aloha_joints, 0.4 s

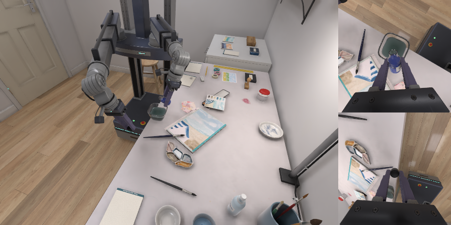R joints -29 205 224 20 -90 -152, 736 301 842, -17 30 -94, -1 -95 -30, 24. L joints 33 49 56 18 -89 92, 517 384 839, 18 -26 -95, -82 -58 0, 31. Torso joints 576. Camera 1134 611 1363, -70 -23 -67, -32 95 1
[0.576, 0.049, 0.056, 0.322, -1.559, 1.607, 0.39, -0.502, 0.205, 0.224, 0.352, -1.579, -2.654, 0.31, 0.576]

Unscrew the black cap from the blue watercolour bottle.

[0.451, 0.052, 0.059, 0.024, -1.569, 1.734, 0.00, -0.502, 0.205, 0.224, 0.352, -1.579, -2.655, 0.00, 0.576]
